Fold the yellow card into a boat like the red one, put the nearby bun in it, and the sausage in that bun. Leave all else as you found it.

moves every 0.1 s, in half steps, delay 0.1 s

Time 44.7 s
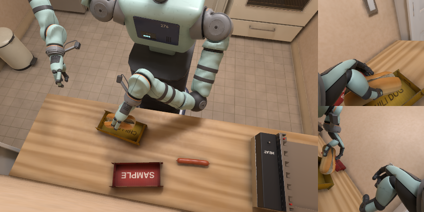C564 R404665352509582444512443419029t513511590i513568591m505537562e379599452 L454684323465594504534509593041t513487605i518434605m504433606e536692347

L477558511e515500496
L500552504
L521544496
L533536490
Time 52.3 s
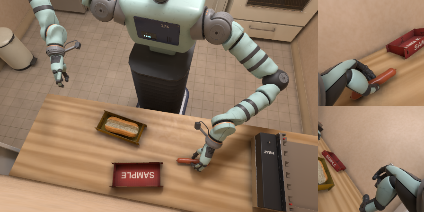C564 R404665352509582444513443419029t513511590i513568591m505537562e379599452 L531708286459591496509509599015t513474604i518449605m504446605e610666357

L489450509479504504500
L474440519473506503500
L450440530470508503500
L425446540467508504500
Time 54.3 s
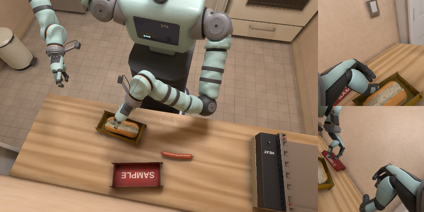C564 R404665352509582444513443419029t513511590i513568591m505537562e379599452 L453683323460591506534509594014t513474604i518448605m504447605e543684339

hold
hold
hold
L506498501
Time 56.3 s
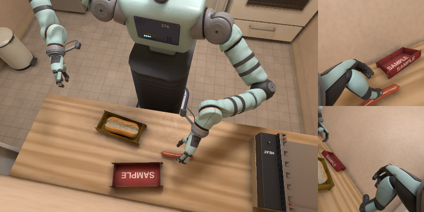C564 R404665352509582444513443419029t513511590i513568591m505537562e379599452 L515693293454588495508509599040t513487604i518434605m504435605e601675352

hold
hold
hold
hold
hold
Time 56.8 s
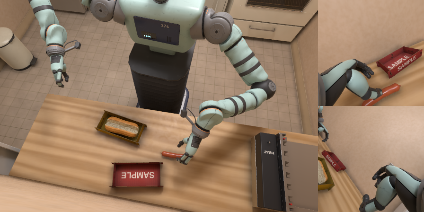C564 R404665352509582444513443419029t513511590i513568591m505537562e379599451 L515693292454589496508509599040t513487604i518434605m504435605e601675352

hold
L498498502
hold
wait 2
L500526502499500488500t500498500i500501500
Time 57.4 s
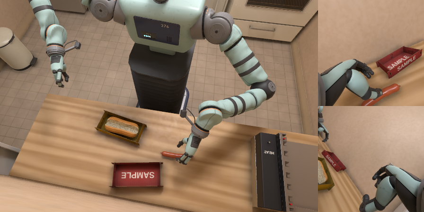C564 R404665352509582444513443419029t513511590i513568591m505537562e379599451 L515693292454589496508509599040t513487604i518434605m504435605e601675352

L496554502497502475500t500493500i500504500m500502500
L496562502497502475500t500498500i500502500
L498554502498502482500t500496500i500503500
L500538504t500501500i500501500m500501500
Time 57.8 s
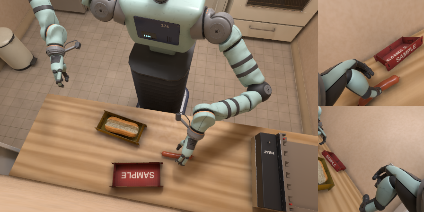C564 R404665352509582444513443419029t513511590i513568591m505537562e379599451 L514703292466594495510509599034t513483604i518437605m504436605e597678351

L500520504t500501500m500501500
L502508502
hold
hold
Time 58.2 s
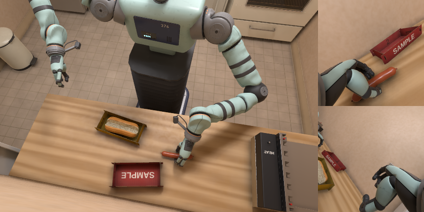C564 R404665352509582444513443419029t513511590i513568591m505537562e379599452 L514709292470595495511509599033t513483604i518438605m504437605e596681352

hold
Lt500495500i500505500m500505500
Lt500490500i500510500m500511500
Lt500497500i500501500m500501500
Li500501500m500501500
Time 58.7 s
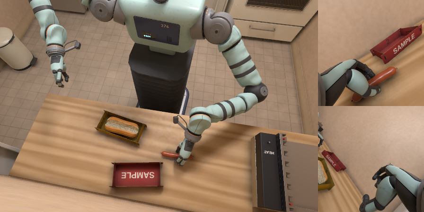C564 R404665352509582444513443419029t513511590i513568591m505537562e379599452 L514709292470595495511509599022t513478604i518444605m504444605e596681352

Lt500497500i500504500m500504500
Li500505500m500505500
Li500505500m500505500
Lm500501499
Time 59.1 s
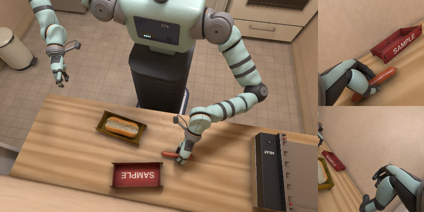C564 R404665352509582444513443419029t513511590i513568591m505537562e379599452 L514709292470595495511509599017t513476605i518446605m504446605e596681352

Lt500497499i500503499m500501499
Lm500502499
hold
hold
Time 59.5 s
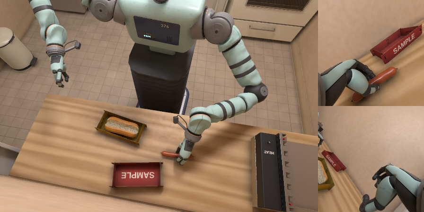C564 R404665352509582444513443419029t513511590i513568591m505537562e379599452 L514709292470595495511509599014t513475604i518448605m504447605e596681352

Lm500501500
hold
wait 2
L500486502496500500500
L500466504490502501500
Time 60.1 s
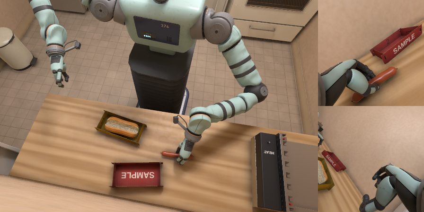C564 R404665352509582444513443419029t513511590i513568591m505537562e379599452 L514709292470595495511509599014t513474604i518448605m504448605e596681352

L495446507484504502500
L482430514479506504500
L463426524475508503500
L440432535475510503500
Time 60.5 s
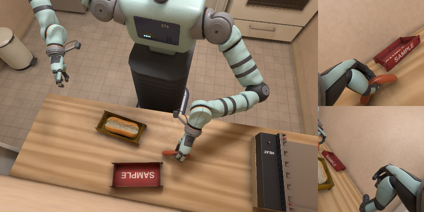C564 R404665352509582444513443419029t513511590i513568591m505537562e379599452 L512699293468594485513520597014t513474604i518448605m504448605e597679351

L418444545480510502500
L402458551486510500500
L393472554494510499500
L391480556502512498500e391516467
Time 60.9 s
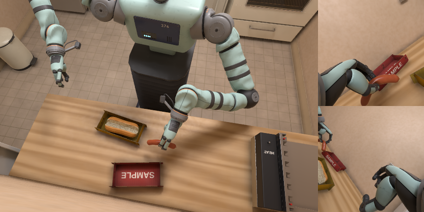C564 R404665352509582444513443419029t513511590i513568591m505537562e379599451 L495687302466590473520535592014t513474604i518449605m504448605e584683346

L391486556512512497500e385506471
L393490554521510496500e378498478
L395492552527510495500e379492486
L398492551531512494500e384484493
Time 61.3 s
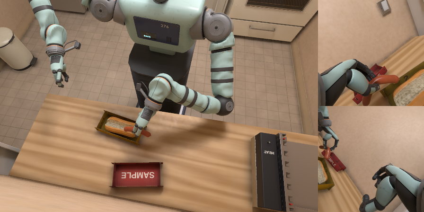C564 R404665352509582444513443419029t513511590i513568591m505537562e379599452 L471684314467593483528527592014t513474604i518449605m504448605e558685340

L421492539525510495500e412482498
L461494520512504497500
L491496507506500501500
L502496502502500502500
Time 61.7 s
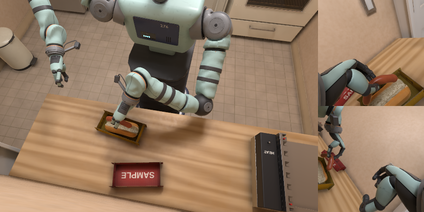C564 R403665352509582444512443419029t513511590i513568591m505537562e379599452 L453684322471596501534509593014t513474604i518449605m504448605e539682339

hold
hold
hold
hold
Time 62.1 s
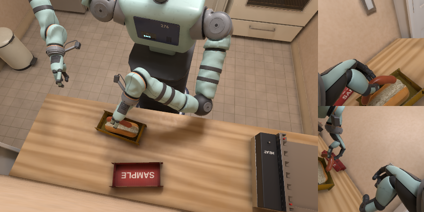C564 R404665352509582444513443419029t513511590i513568591m505537562e379599452 L453684323470595502534509593014t513474604i518449605m504448605e539682339

hold
L506496501
hold
hold
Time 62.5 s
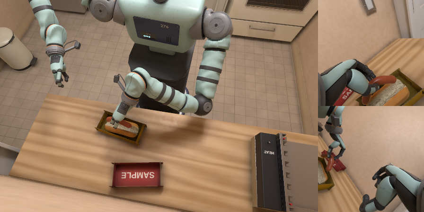C564 R404665352509582444513443419029t513511590i513568591m505537562e379599452 L453684323470595502534509593014t513474604i518449605m504448605e539683339

hold
hold
hold
L504524504500496500500
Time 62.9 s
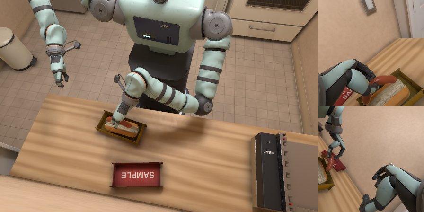C564 R404665352509582444513443419029t513511590i513568591m505537562e379599452 L453684322470595502534509593014t513474604i518449605m504448605e539683339

L505552507500492500500
L505558509500490500500
L503552506500492500500
L504544504500496500500
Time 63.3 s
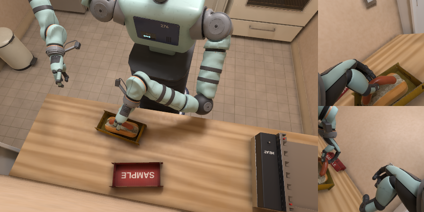C564 R404665352509582444513443419029t513511590i513568591m505537562e379599452 L454693323470595501530509595014t513474604i518449605m504448605e541687342

L504536502500498500500
L504526502
L502518502
hold
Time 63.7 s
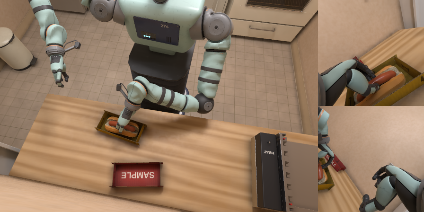C564 R404665352509582444513443419029t513511590i513568591m505537562e379599452 L454702324470595500528509596014t513474604i518449605m504448605e543691344

hold
hold
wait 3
L502494502t500499500
L502490502t500506501i500494501m500494501e499492494
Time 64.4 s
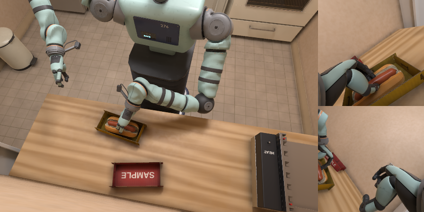C564 R404665352509582444513443419029t513511590i513568591m505537562e379599452 L454703324470595500528509596013t513474604i518449605m504448605e544691345

L502478500t500516501i500483501m500484501
L502464500t500522500i500477500m500478500
L502454502
L508448501498500502500m500490499
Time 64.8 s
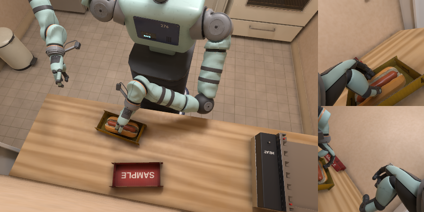C564 R404665352509582444513443419029t513511590i513568591m505537562e379599452 L454699324470595500528509596039t513486605i518435606m504435606e542689343

L537436496488504501500i500496500
L569426492478508501500t500502500
L588426488476508501500e569480478
L594430487480508500500e577474479
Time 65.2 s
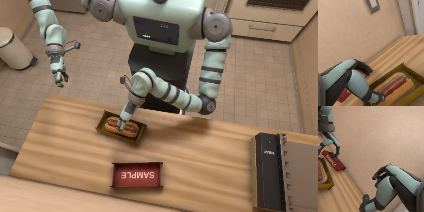C564 R404665352509582444512443419029t513511590i513568591m505537562e379599452 L461686322469595493530517594060t513497604i518424605m503425605e546687341

L592436484486510498500
L584444486492510497500
L555464492496506498500
L525482497
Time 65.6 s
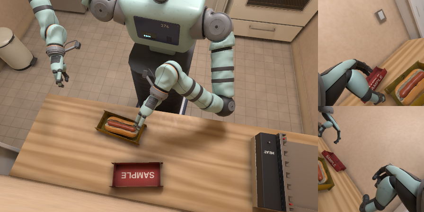C564 R404665352509582444513443419029t513511590i513568591m505537562e379599452 L480672319468594484537527589060t513497604i518424605m503425605e563681337

hold
hold
hold
hold
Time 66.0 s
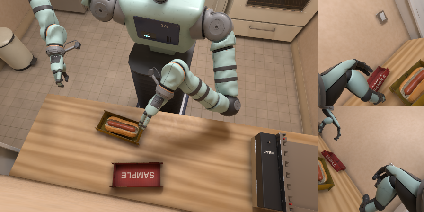C564 R404665352509582444513443419029t513511590i513568591m505537562e379599452 L483670318469594484538528588060t513497604i518424605m503425605e565680337

hold
hold
hold
hold
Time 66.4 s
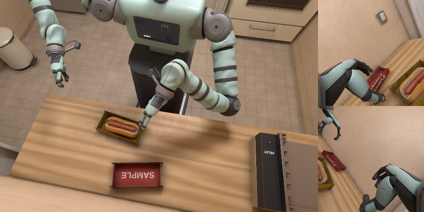C564 R404665352509582444513443419029t513511590i513568591m505537562e379599452 L483670318469594484538528588060t513497604i518424605m503425605e565680337

hold
hold
hold
